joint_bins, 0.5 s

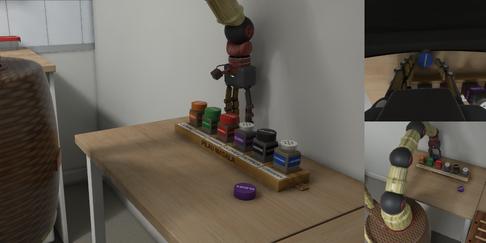R joints -28 53 28 56 -1 37 7, 689 348 40, 8 3 -100, 36 -93 0, 62. Torso joints 322. Base. Camera 325 -761 416, 16 94 -31, 99 -16 1

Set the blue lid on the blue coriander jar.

128 130 129 127 128 125 128 83 128 128 128 128
